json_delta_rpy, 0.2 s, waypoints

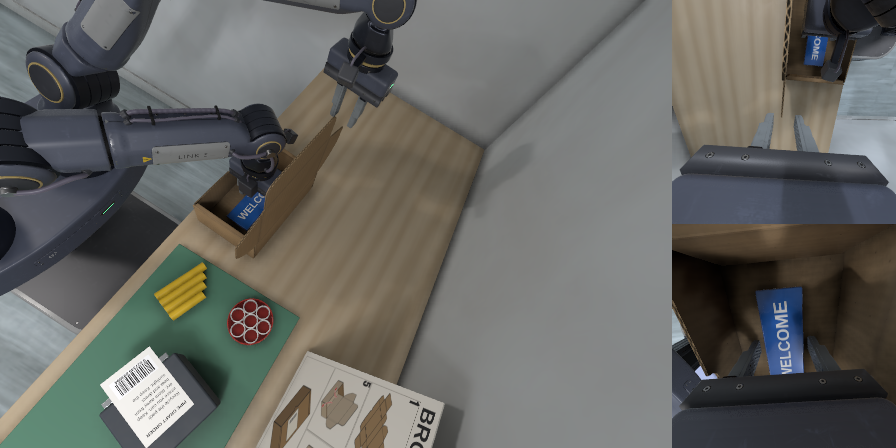R 457 241 809, 1 -1 -100, 100 -3 1, 67. L 540 396 1012, 0 -4 -100, -100 4 0, 29. Base. Camera 651 -56 1461, -2 47 -88, 84 48 24

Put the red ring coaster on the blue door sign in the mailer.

{"right": {"position": {"x": 0.3, "y": -1.1, "z": 41.1}, "grip": 0.64}, "left": {"position": {"x": 0.1, "y": 0.1, "z": -0.1}, "rotation": {"roll": 0.0, "pitch": -0.1, "yaw": 0.0}}, "base": {"forward": 0.1, "left": 0.0, "turn_left": 0.0}}
